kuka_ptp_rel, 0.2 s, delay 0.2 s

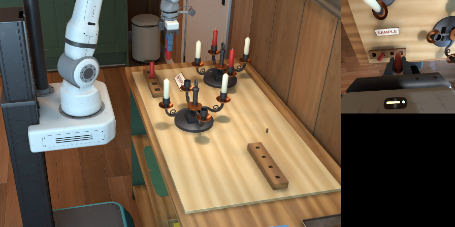R joints -29 11 117 1 52 28, 433 210 219, -1 0 -100, 1 -100 0, 20. Torso joints 489. Base. Camera -6 -1535 998, 22 83 -52, 97 -24 3

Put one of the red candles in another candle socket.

PTP_REL {A1 6.55, A2 0.05, A3 0.48, A4 0.03, A5 -0.72, A6 -6.56}
GRIP(16.2)
